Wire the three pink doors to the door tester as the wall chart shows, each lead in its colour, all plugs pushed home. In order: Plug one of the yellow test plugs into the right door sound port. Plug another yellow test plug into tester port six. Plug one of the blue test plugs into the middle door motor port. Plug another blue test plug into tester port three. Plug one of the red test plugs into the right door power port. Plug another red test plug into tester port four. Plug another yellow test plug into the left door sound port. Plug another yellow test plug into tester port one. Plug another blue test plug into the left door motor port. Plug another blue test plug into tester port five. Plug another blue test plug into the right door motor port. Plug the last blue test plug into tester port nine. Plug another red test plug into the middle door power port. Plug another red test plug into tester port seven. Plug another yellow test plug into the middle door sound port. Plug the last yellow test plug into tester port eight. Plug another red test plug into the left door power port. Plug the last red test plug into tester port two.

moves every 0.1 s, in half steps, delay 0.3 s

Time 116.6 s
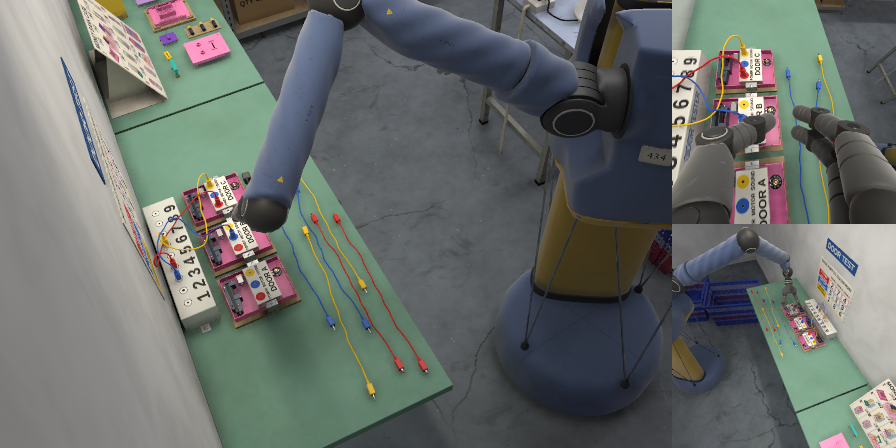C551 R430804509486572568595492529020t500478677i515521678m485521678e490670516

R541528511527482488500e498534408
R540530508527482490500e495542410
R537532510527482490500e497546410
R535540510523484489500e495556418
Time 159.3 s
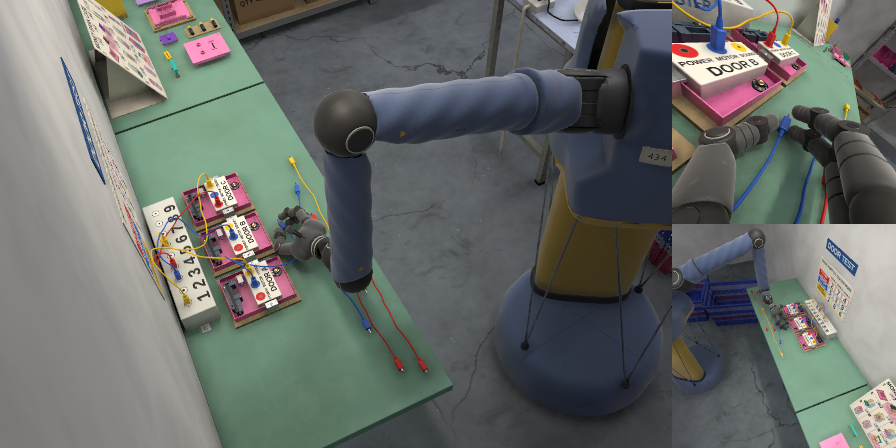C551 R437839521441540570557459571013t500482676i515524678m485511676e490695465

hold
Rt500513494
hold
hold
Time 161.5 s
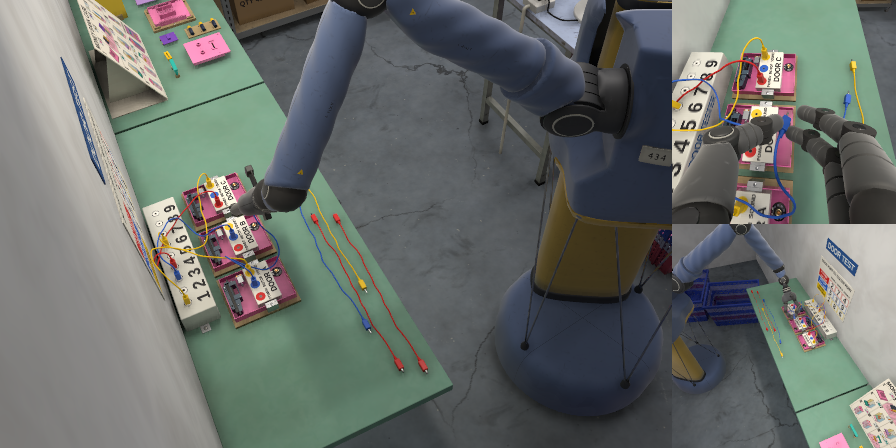C551 R418808517468580551592514536009t500488675i515526678m485513676e502652517

R447470487457532511500
R447474487457534511500
R447478487455534511500
R445484485455532511500
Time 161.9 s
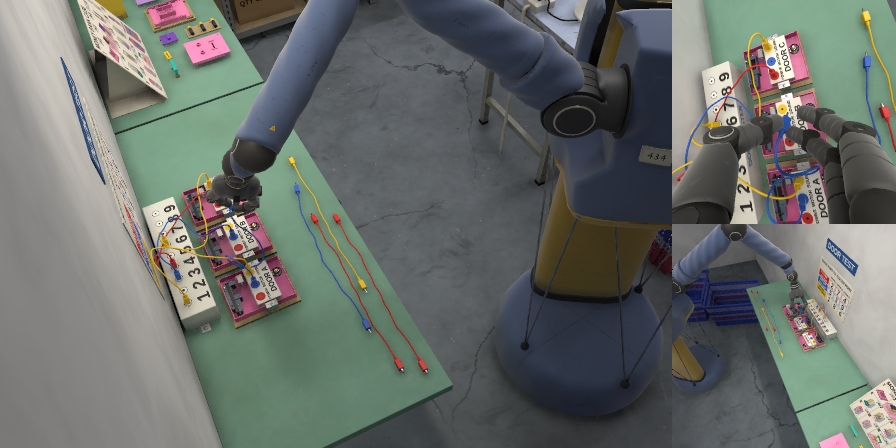C551 R408802513472590534596526509009t500488675i515526678m485513676e503652532

R445488485457532511500
R445492483457534511500
R443498481457534511500
R435512476461530512500
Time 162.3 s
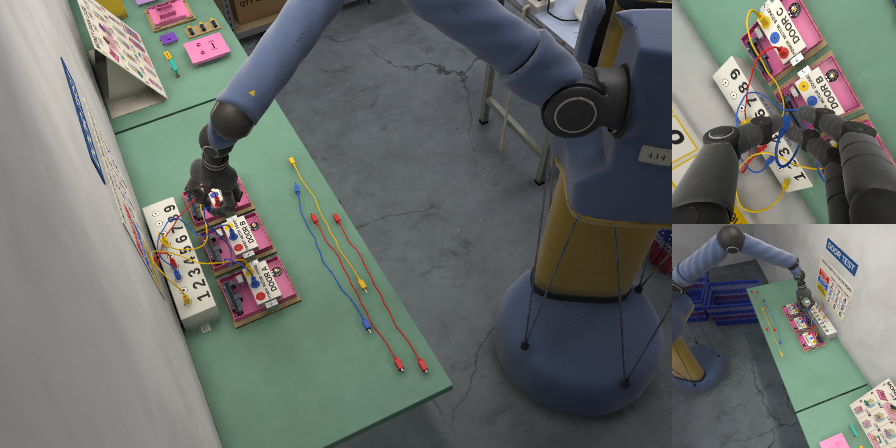C551 R394798509471595508591531471009t500488675i515526678m485513676e502660556

R429526474469522510500
R433546474482512507500
R447562477
R469560486
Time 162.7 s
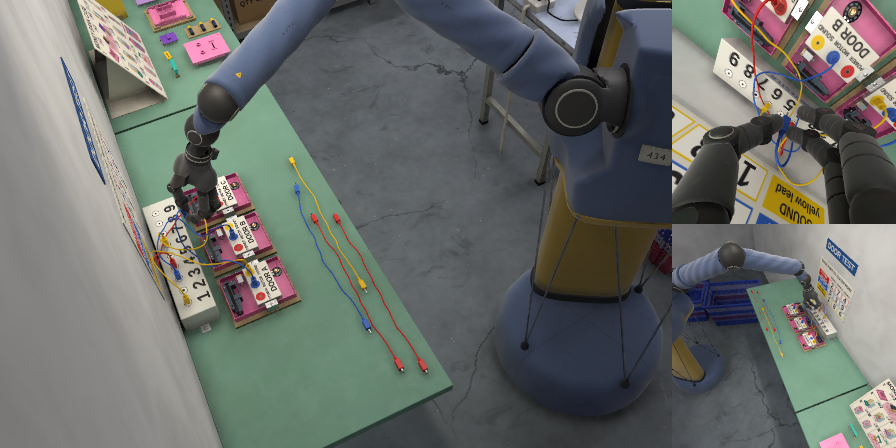C551 R380799504463592488578524442009t500488675i515526678m485513676e497674568

R488544493
R500518500
R504502502
hold
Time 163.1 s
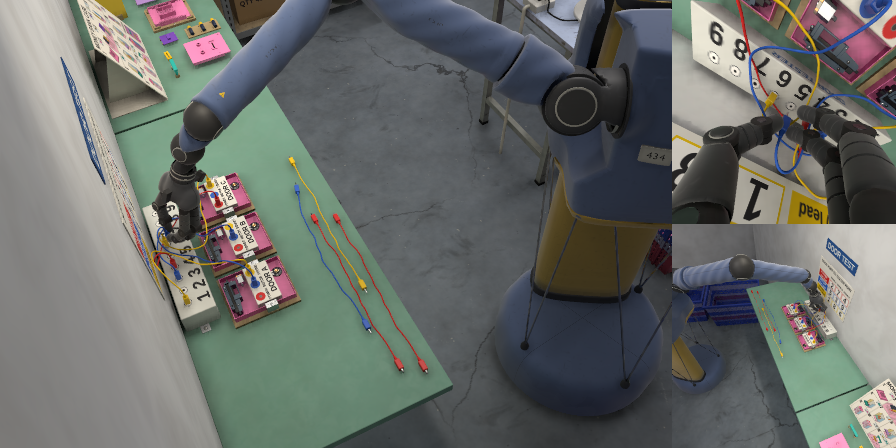C551 R370811500462591485576521438009t500488675i515526678m485513676e490684565

hold
Ri500492501
Ri500485495
Ri500485495
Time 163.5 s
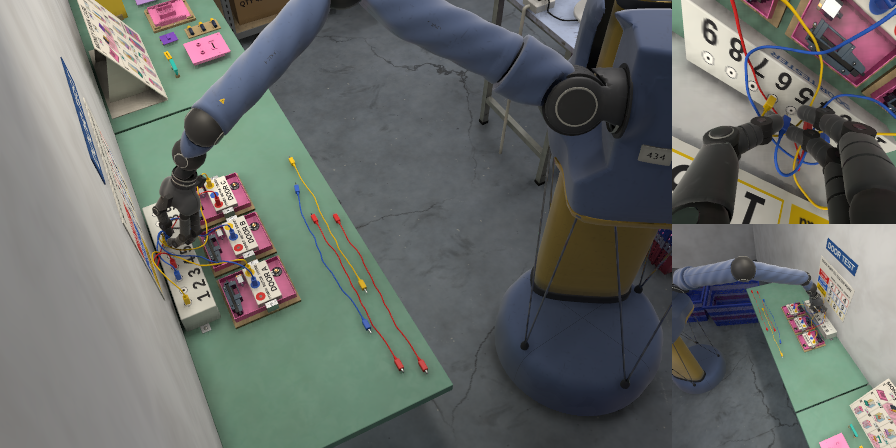C551 R370813500461591485576522439009t500488675i515526678m485513676e490685565

Ri500485494
Ri500486494
Ri500487494
Ri500490495
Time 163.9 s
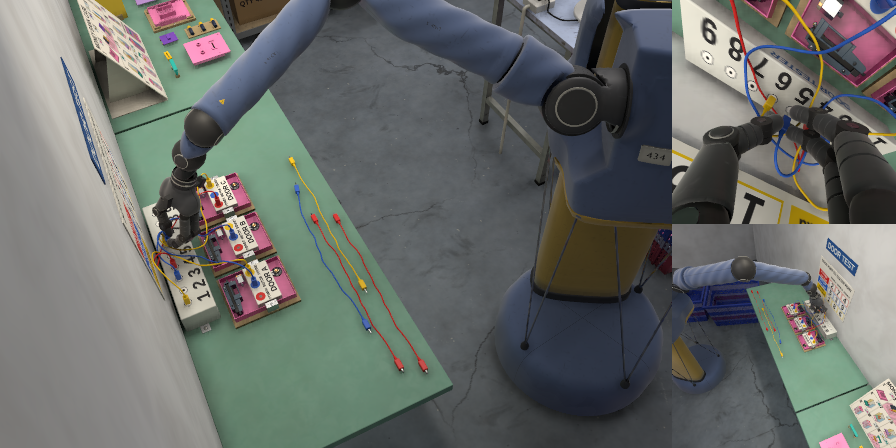C551 R370813499461591485576522439002t500488675i515512674m485513676e490685565

hold
hold
R502506502498500498500
R500514502496500498500
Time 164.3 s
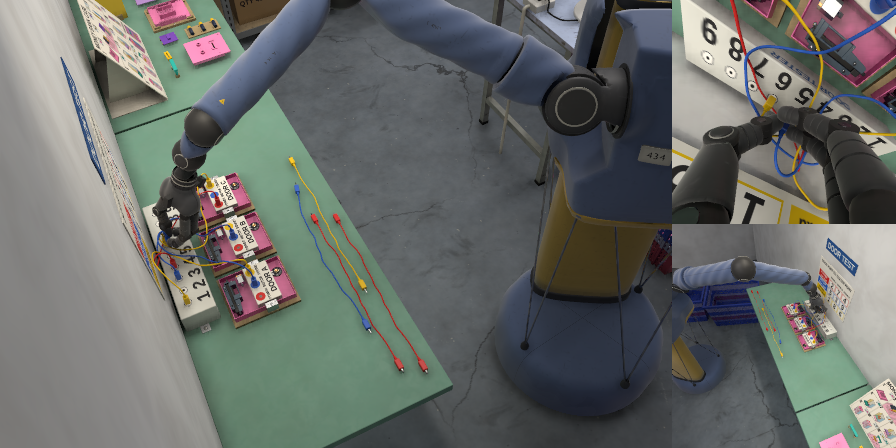C551 R370813500461591485576522439000t500488675i515500669m485513676e490685565

R500516502
R502514502498500500500
R502508500
R502502498
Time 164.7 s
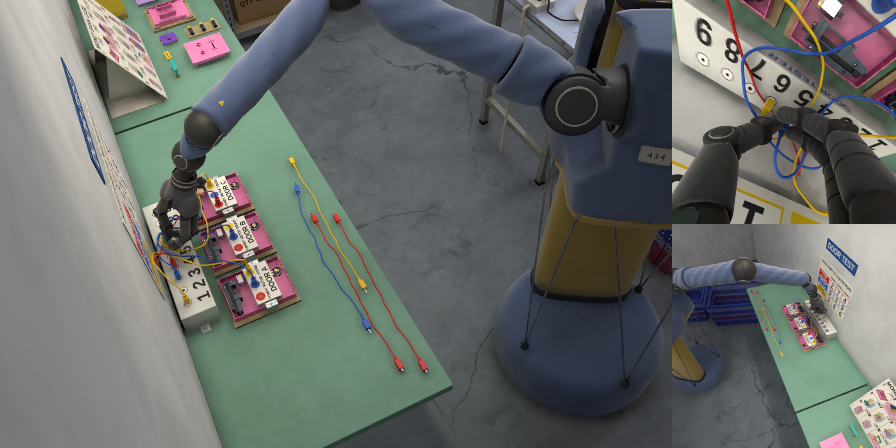C551 R370816500462591483576520438000t500488675i515499669m485513676e489687565

R500498496
R498496492
R497496488
R497496488
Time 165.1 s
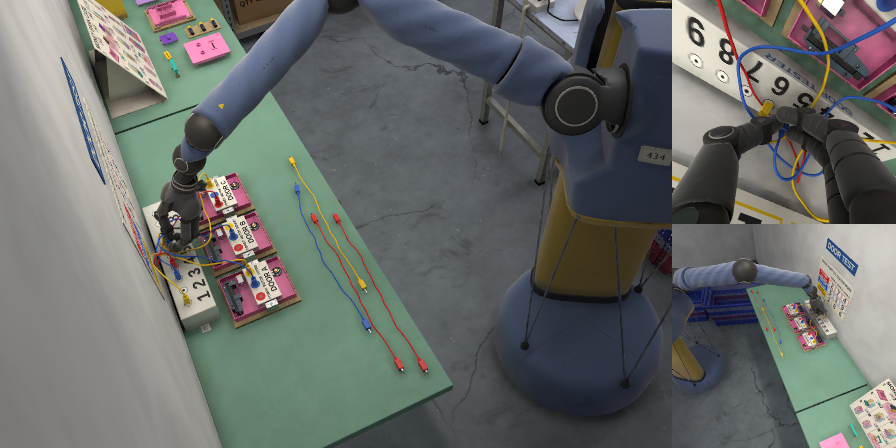C551 R369818499462591483576520438000t500488675i515499669m485513676e489688565

hold
hold
R502498500
hold
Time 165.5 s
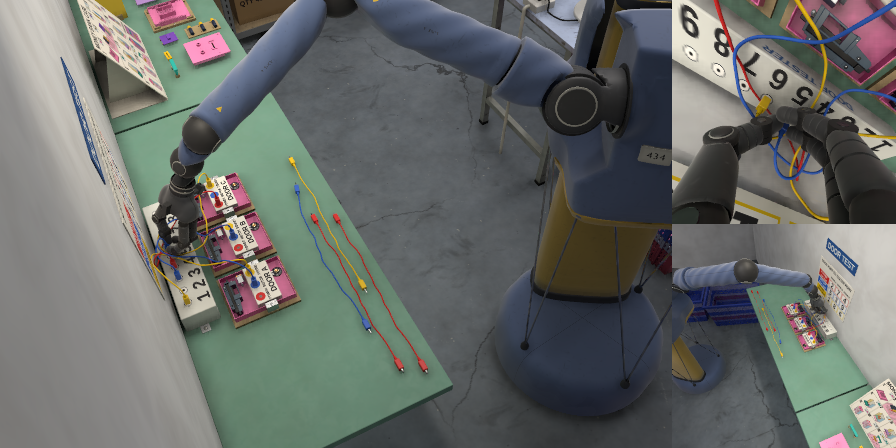C551 R368818497462591483576520438000t500488675i515499669m485513676e488689563

R500502500
R500504500
R500506500
R502508500
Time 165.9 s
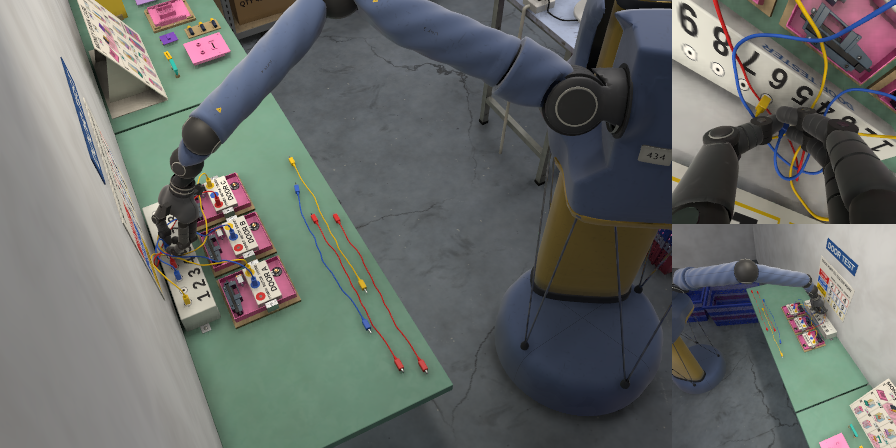C551 R368818497462591483576520438000t500488675i515499669m485513676e488689563

hold
hold
hold
R500506500
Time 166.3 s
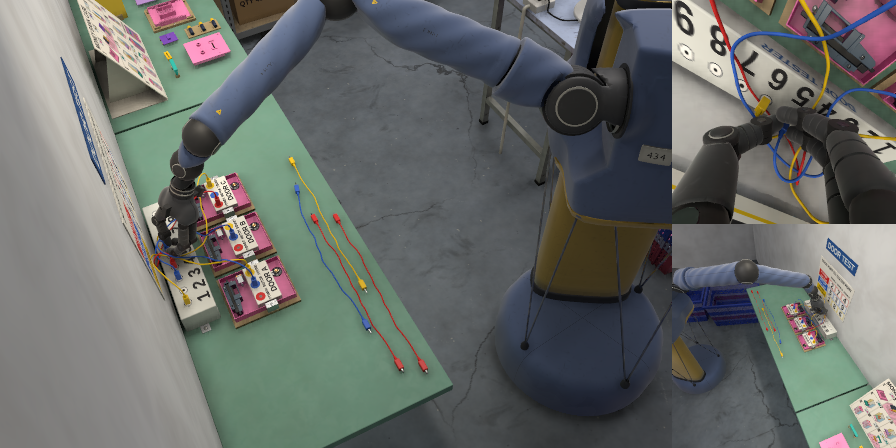C551 R368819497462591483576520438000t500488675i515499669m485513676e487690563

R500510500
R502512500
R502510500
R500514500
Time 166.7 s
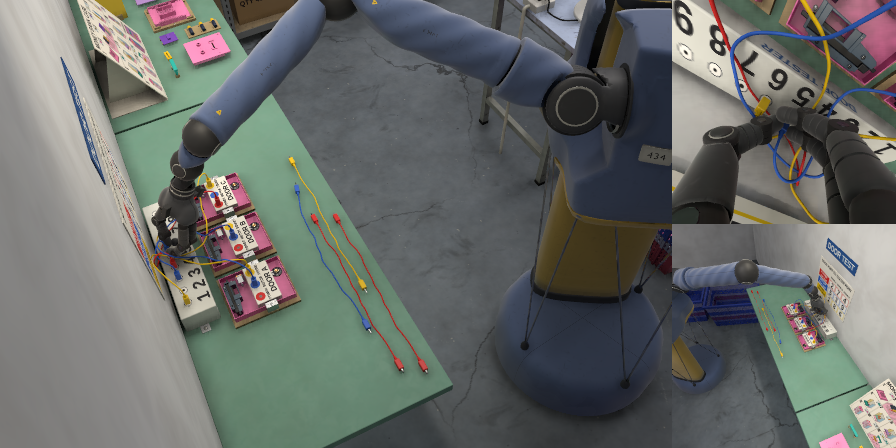C551 R368820497462591483576520438000t500488674i515499669m485513676e487691562

R500516500
R502518500
R502522498
R500522498
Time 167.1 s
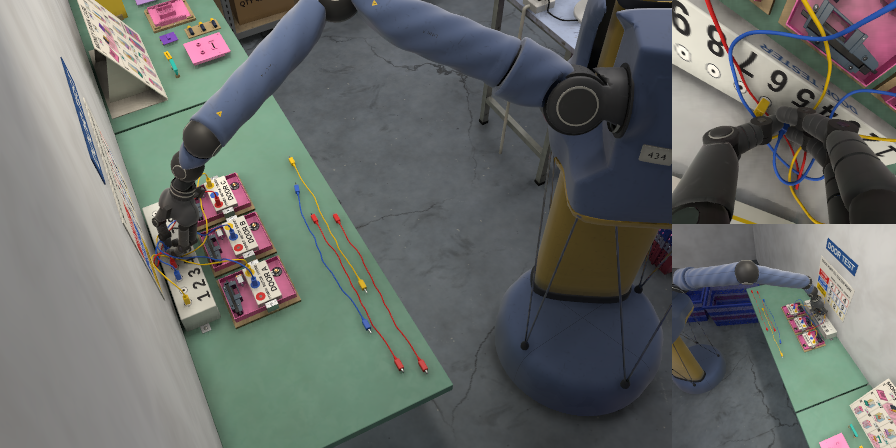C551 R368821497462591483576520438000t500488674i515499669m485513676e487691562

R500520498
R500518500
hold
hold
